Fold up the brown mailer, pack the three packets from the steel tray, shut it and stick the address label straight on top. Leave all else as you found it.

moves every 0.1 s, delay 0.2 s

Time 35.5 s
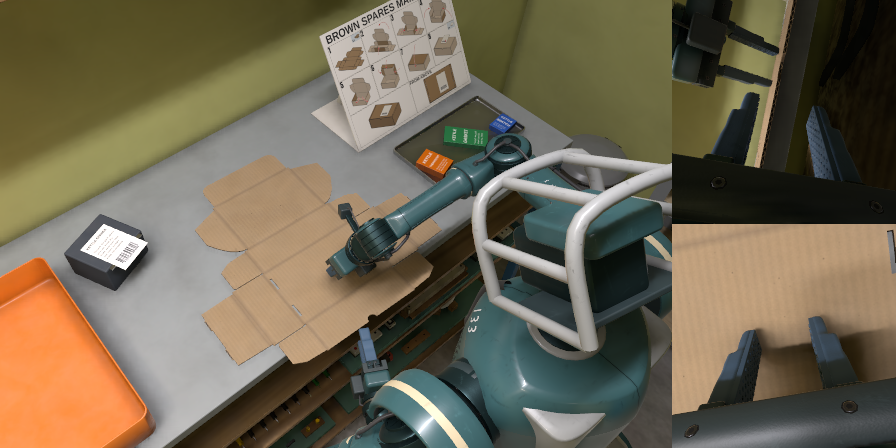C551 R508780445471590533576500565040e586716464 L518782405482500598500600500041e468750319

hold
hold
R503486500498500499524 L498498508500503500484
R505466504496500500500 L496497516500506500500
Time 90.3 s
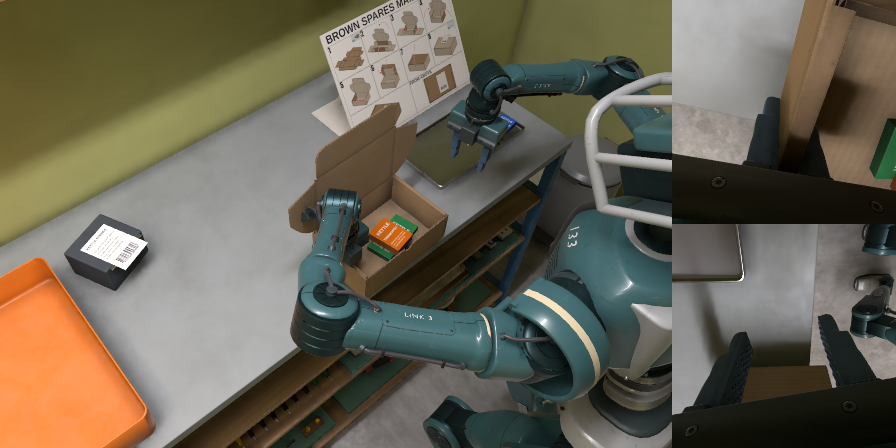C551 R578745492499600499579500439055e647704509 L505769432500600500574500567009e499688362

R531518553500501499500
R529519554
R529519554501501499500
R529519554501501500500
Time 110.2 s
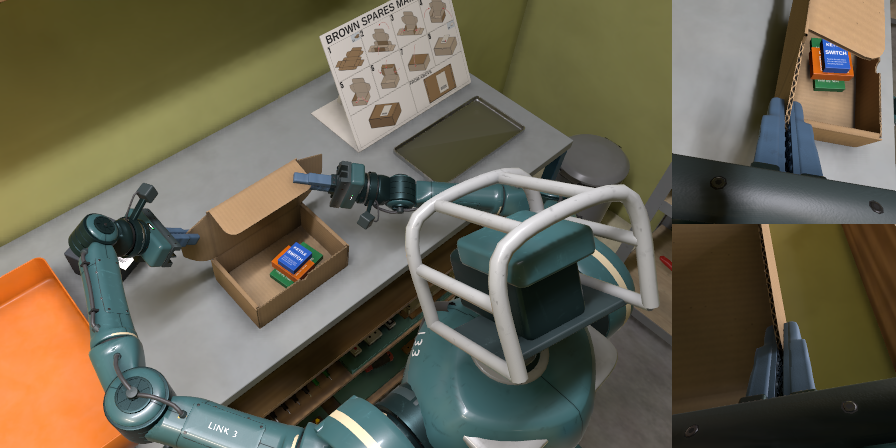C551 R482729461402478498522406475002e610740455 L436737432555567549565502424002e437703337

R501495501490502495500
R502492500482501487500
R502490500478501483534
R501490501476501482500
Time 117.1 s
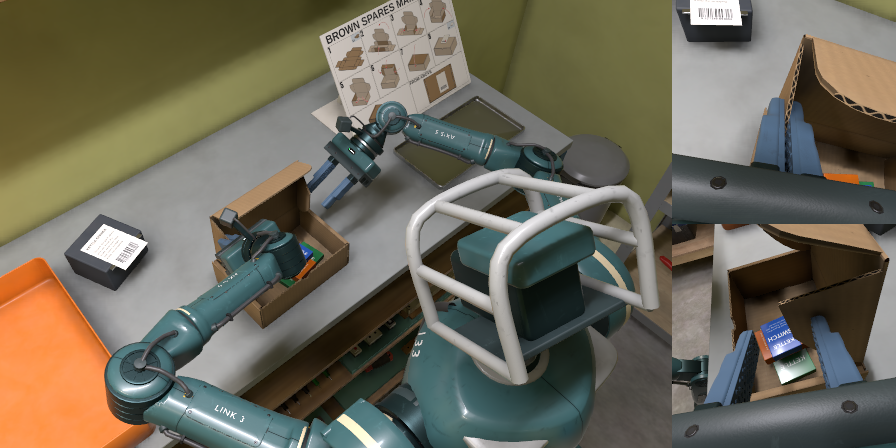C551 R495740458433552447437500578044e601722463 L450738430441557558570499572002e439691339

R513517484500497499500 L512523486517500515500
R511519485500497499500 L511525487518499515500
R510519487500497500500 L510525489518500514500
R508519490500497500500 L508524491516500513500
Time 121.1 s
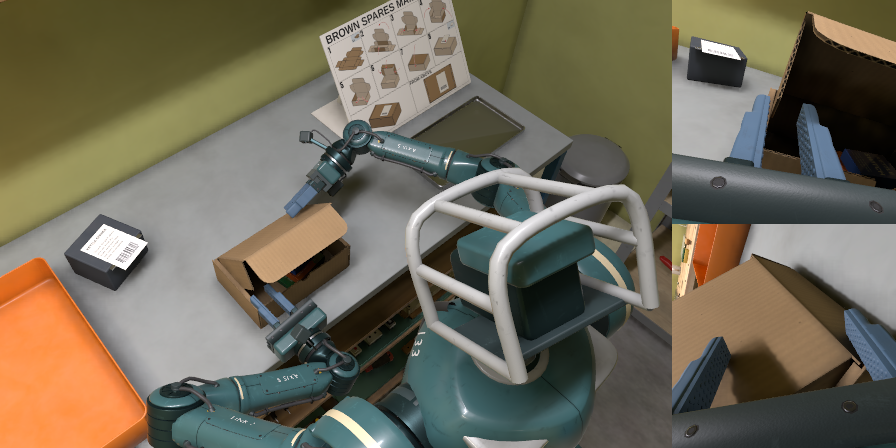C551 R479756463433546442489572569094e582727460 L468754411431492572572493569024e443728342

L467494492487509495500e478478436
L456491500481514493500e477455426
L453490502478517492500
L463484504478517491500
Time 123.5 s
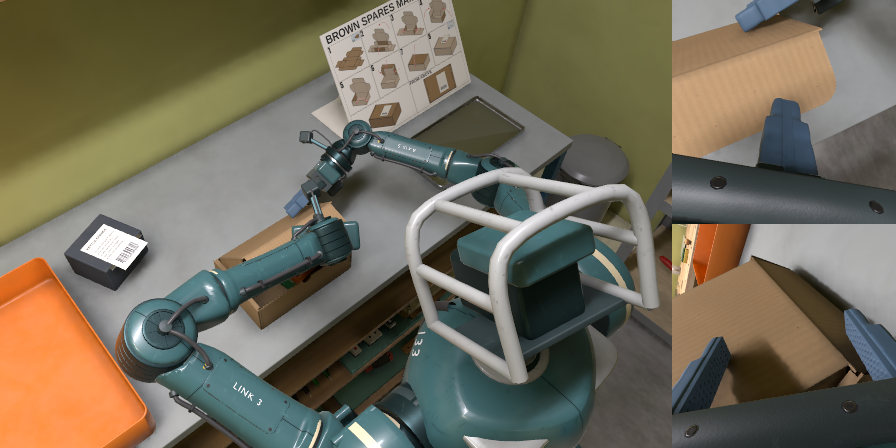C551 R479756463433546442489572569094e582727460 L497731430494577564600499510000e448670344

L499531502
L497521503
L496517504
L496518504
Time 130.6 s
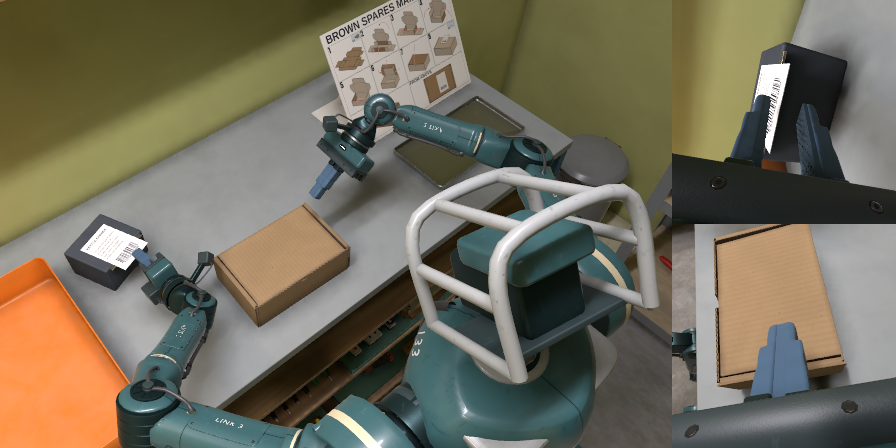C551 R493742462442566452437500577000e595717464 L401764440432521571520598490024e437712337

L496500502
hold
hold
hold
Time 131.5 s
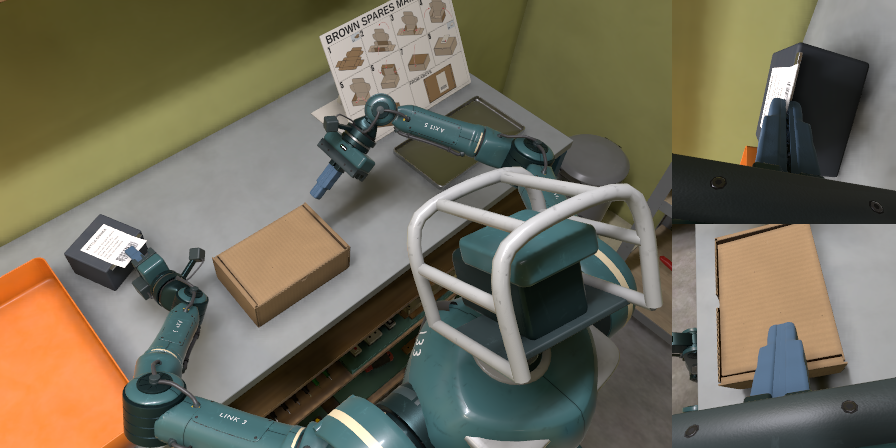C551 R493742462442566452437500577000e595717464 L397762442432518571517598492000e439713340

L518467491
L523467490500501500500e494476485
L530470491500502500500
L541478493500505500500
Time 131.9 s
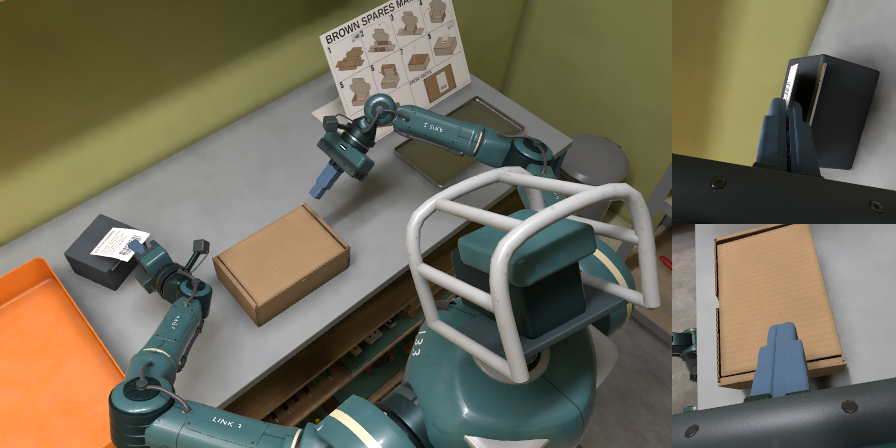C551 R493742462442566452437500577000e595717464 L403752440432520571519598491000e436707336

L550487495500507500500
L556497497500509500500e500496499
L559503500500510500500e501500504
L561506501500511500500e502503508
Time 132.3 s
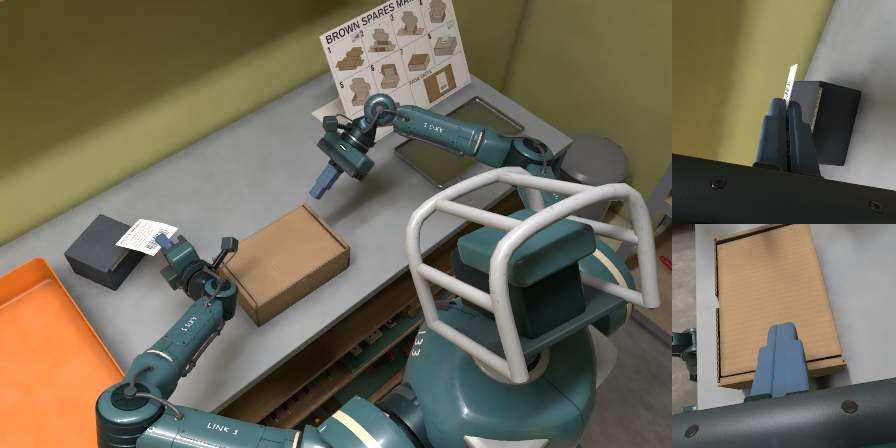C551 R493742462442566452437500577000e595717464 L420744437438520576519598490000e435700331

L561506500500511500500e503503512
L560505500500511500500
L560505501500511500500
L560507501500511500500e507510521
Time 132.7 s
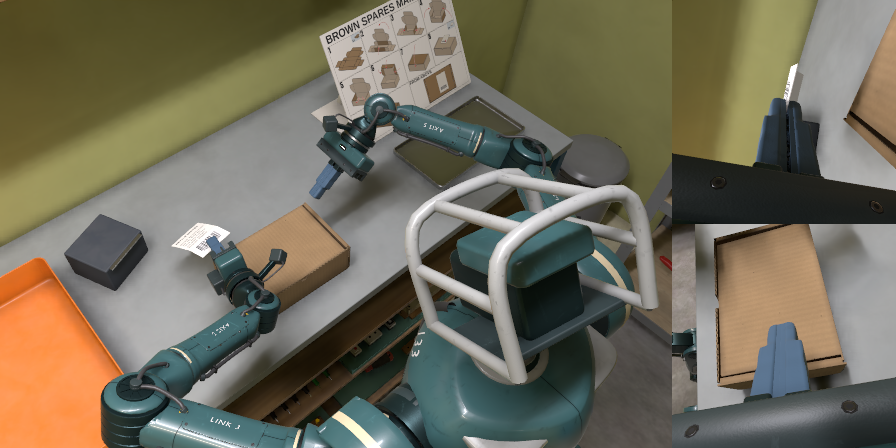C551 R493742462442566452437500577000e595718464 L446746437450520585517598487000e436701334

L560505501500510500500e509506525
L555505500500510500500
L547504500500509500500
L528503500
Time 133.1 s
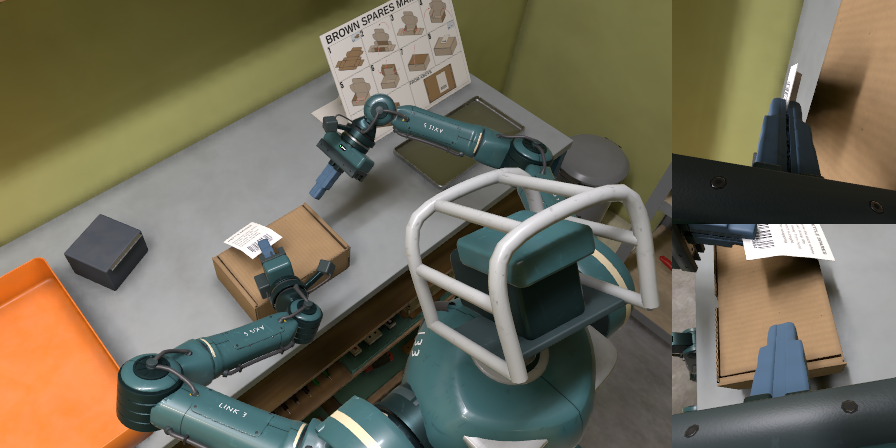C551 R493742462442566452437500577000e595718464 L470748437464520591515598484000e439703342

hold
hold
L499500500
hold
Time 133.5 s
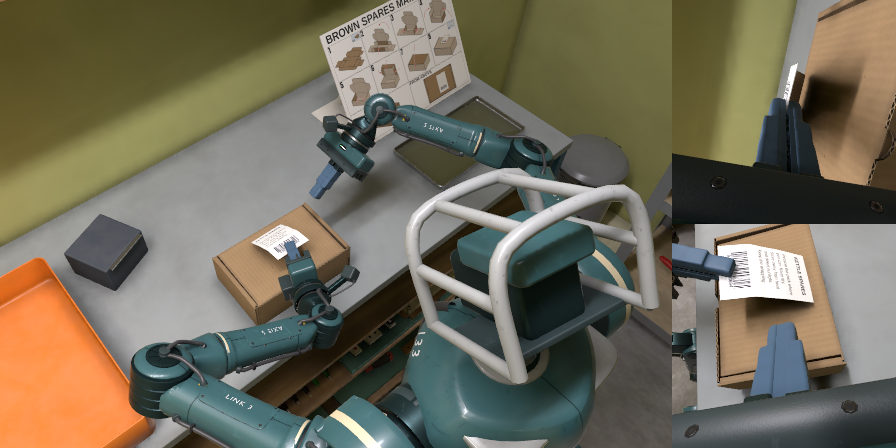C551 R493742462442566452437500577000e595718464 L480749437469520593514598484000e441706347

hold
hold
L499500499
hold
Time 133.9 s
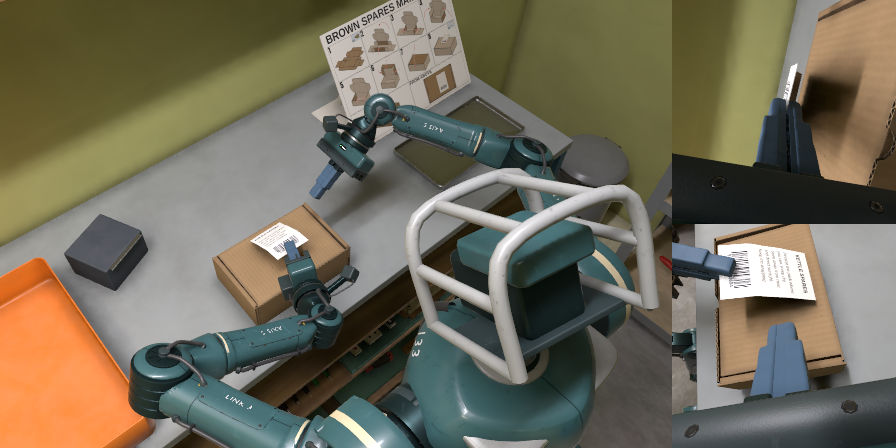C551 R493742462442566452437500577000e595718464 L480749437469520593514598484000e441706347

hold
hold
R488506493502503497500 L501509500
R475512486504506494500 L501517499
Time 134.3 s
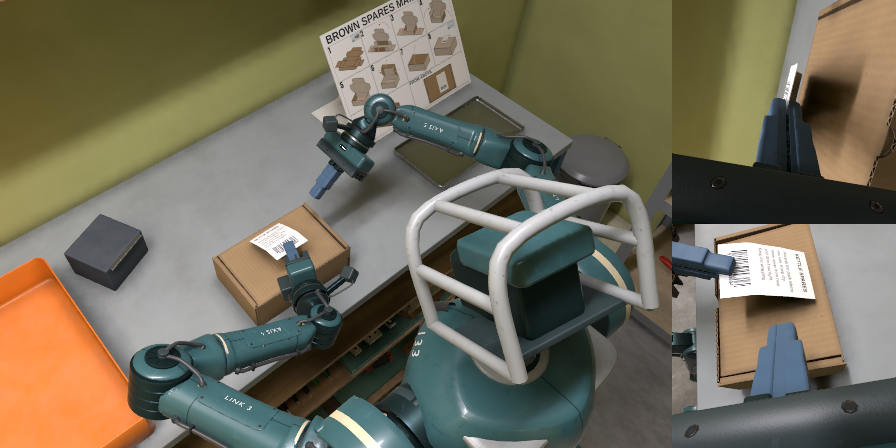C551 R493742462442566452437500577000e595718464 L480749437469520593514598484000e441706347

R467515481505507493500 L502520497e503512504
R467516481505507492500 L503517496e503509504
R468516481505507492500 L504515496
R469517482504507493500 L504514495
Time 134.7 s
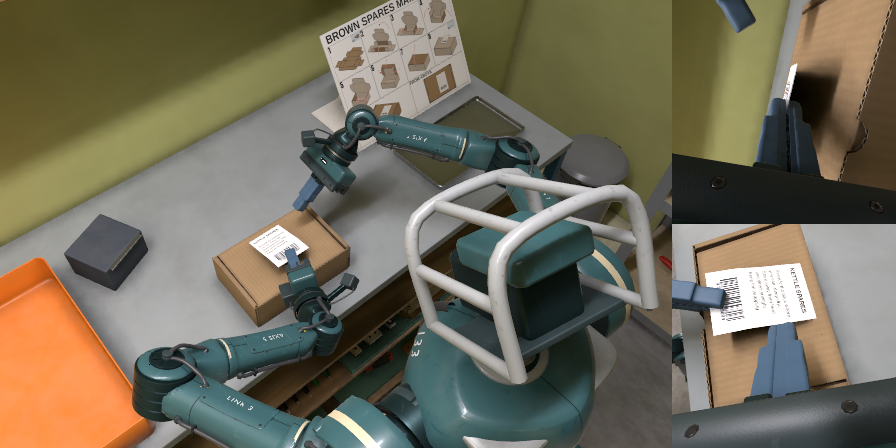C551 R483747457444573461443501582000e588717463 L480755436469520593514598484000e441709348

R475518486504506495500 L502509497
R483518490503504496500
R491517496
R497516498500501499500
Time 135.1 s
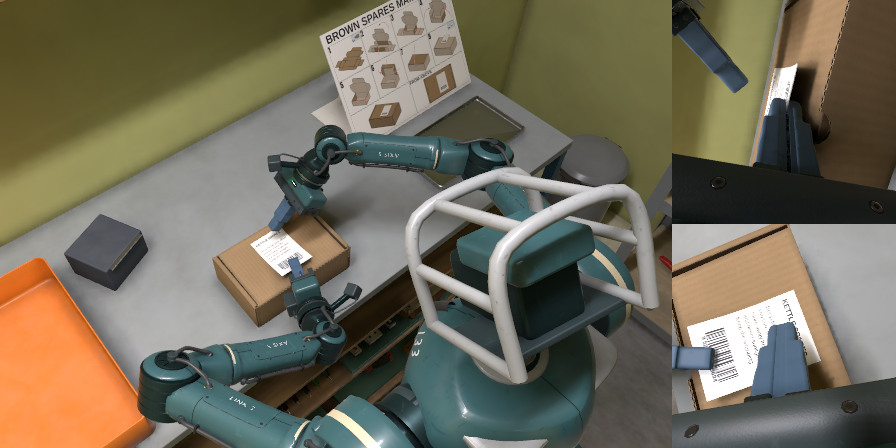C551 R472754450449580470450500587000e575715461 L482760434469520593514598484000e442713348

R500515500 L500500500
R500513500 L500499500500500501512
R500509500 L500498500
L502496498
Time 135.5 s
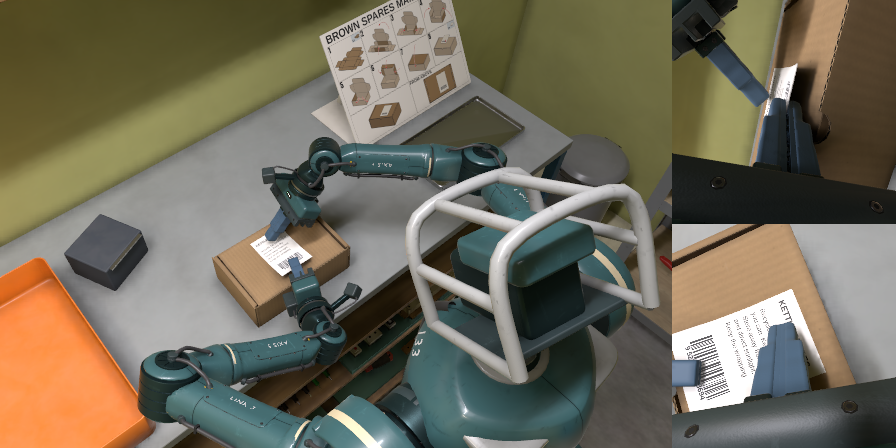C551 R470761449449581471452501588000e573717460 L482760434469520593514598484001e442713348

L509497488
L514494478499500499518e498497498
L503488471494500497500
R500502500501499500528 L480482471488499497500
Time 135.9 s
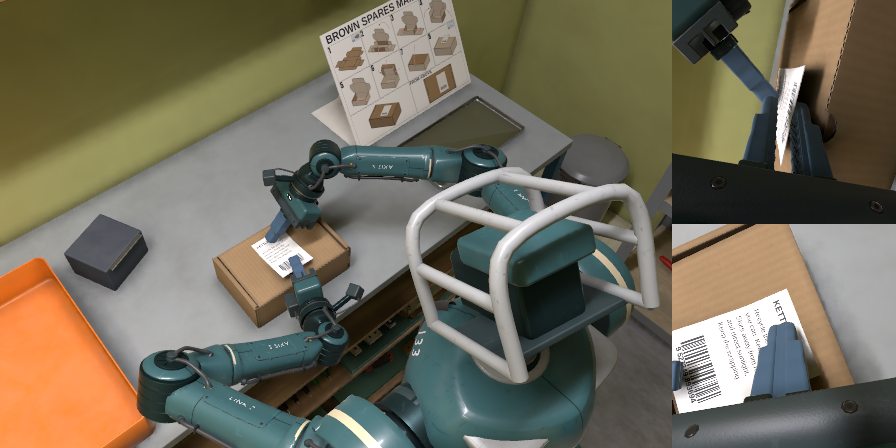C551 R470761449449581471452501588000e573718460 L484758432469519593513598484016e442713348

R501493499502492500500 L459478472483498496500
R504484496502486500500 L448476475480498495500e486444437
R510482488502487501500 L444475476479498495500e494443433
R516488480501492501500 L445474476480498495500
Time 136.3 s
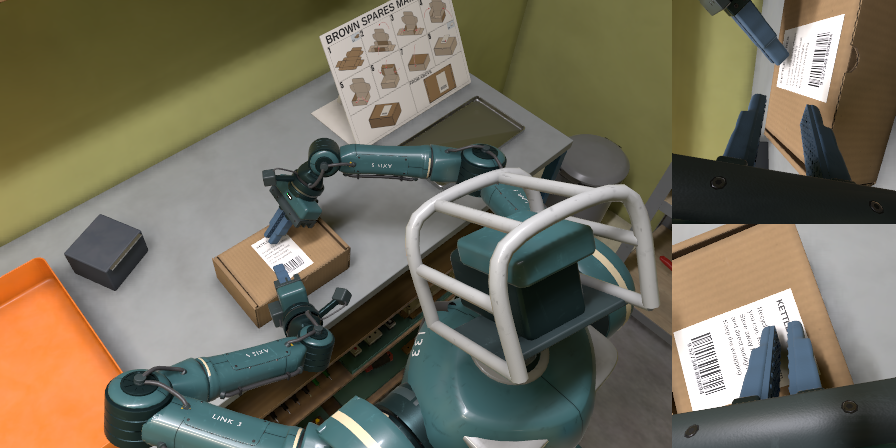C551 R471760449451581469445499584013e572718459 L474750420468538587518592466030e436702335

R518497478 L450476478481498495500e506470447
R516503480 L457479482484498495500e506484461
R511510487 L474488489490499496500e504493479
R505514494 Le501498493
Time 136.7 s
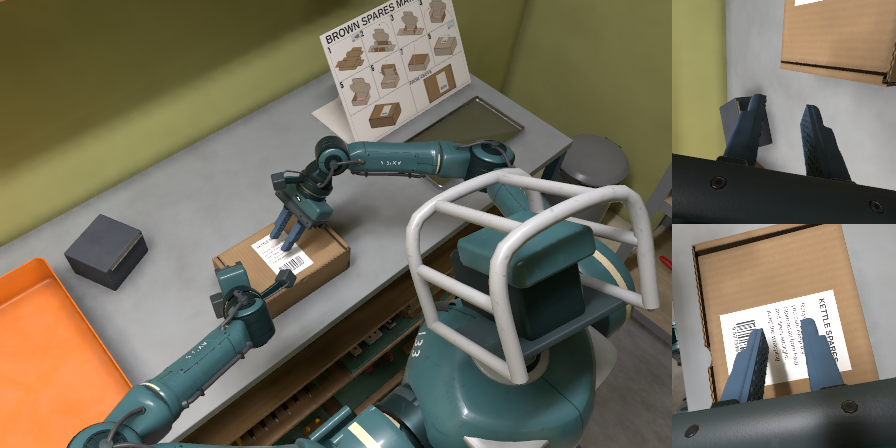C551 R477756441453581465437497578028e576716461 L452740411470562572525578443030e436683310

R501516498
R500515499
R500509500
hold
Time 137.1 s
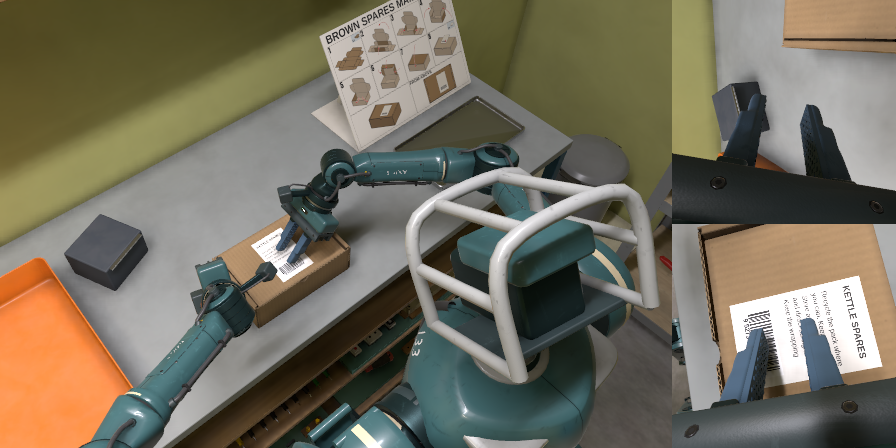C551 R479761438454581465437498578028e579718461 L447738409471567568527574439030e437681304

hold
hold
hold
R502488501
R506471503
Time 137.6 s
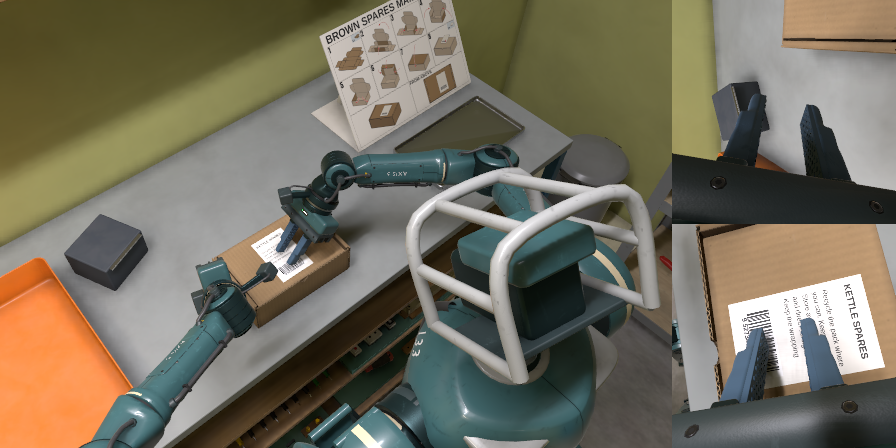C551 R479762438453581465437498578028e579719461 L447738409471567568527574439030e437681304

R518460510
R532464517
R541468522
R543471523e540486505 L500500500
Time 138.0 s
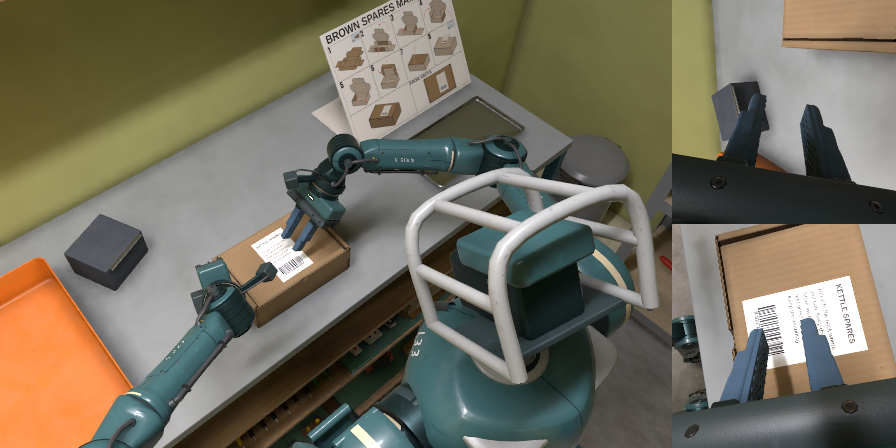C551 R484751441453581465438498578028e582715463 L447738409471567568527574439030e437681304

R544471523e540485503
R544472522
R540475521
R533478518
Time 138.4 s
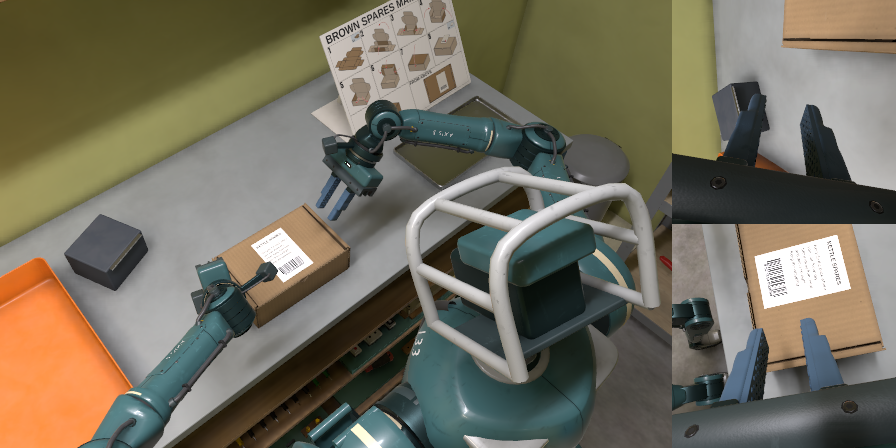C551 R502738450453581465438498578028e598709465 L447739409471567568527574439030e437681304

R520487510501499500500
hold
hold
R499500501
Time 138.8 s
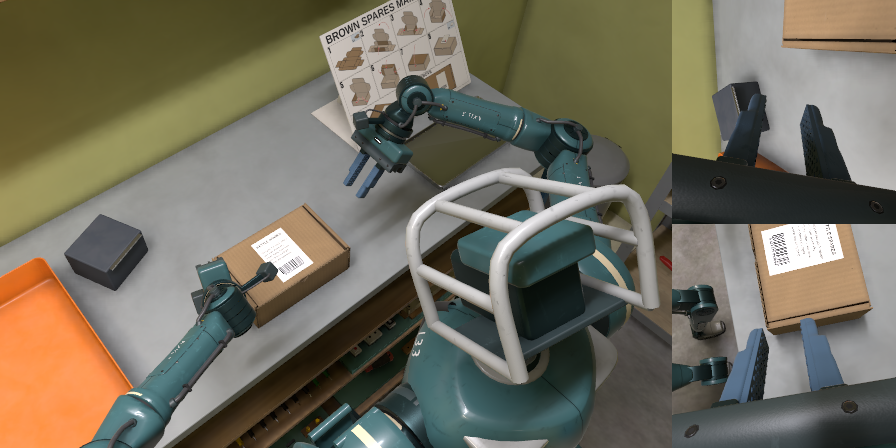C551 R513731456453581465437497578028e610706464 L447738409471567568527574439030e437681304

R500500501
hold
hold
hold
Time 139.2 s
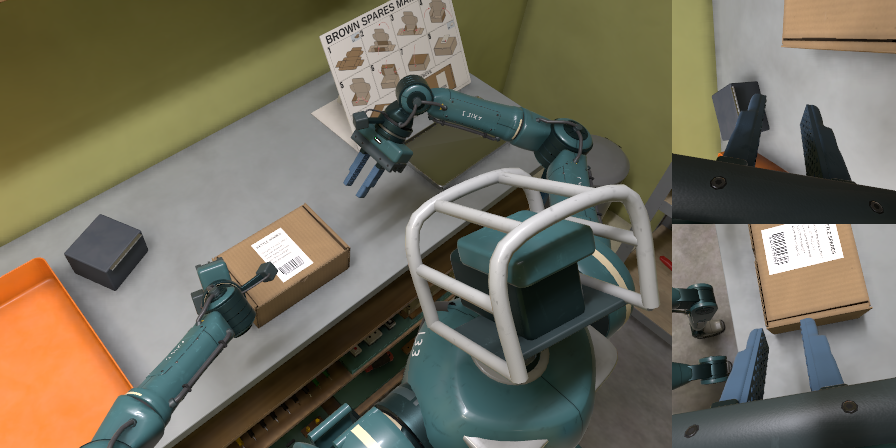C551 R513731456453581465437497578028e610706464 L447738409471567568527574439030e437681304

hold
hold
hold
hold
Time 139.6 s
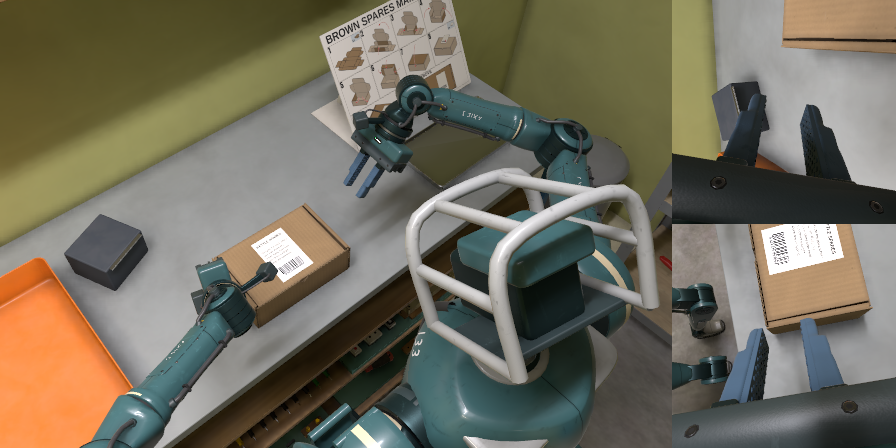C551 R513731456453581465437497578028e610706464 L447738409471567568527574439030e437681304

hold
hold
hold
hold
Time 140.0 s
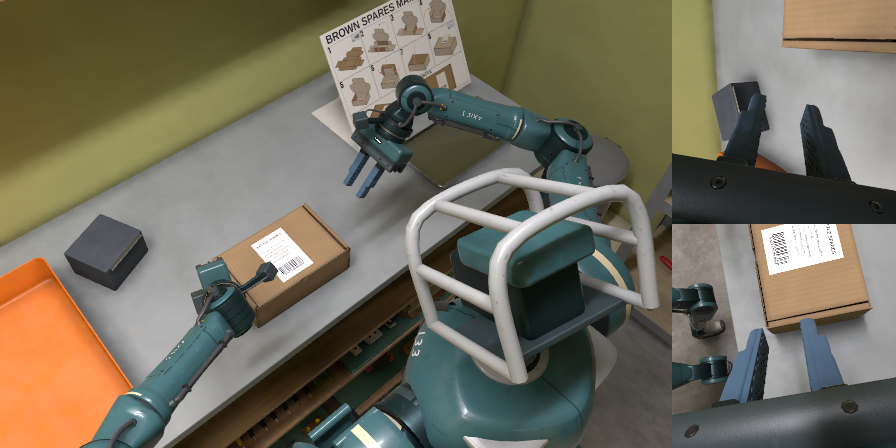C551 R513731456453581465437497578028e610706464 L447738409471567568527574439030e437681304

done
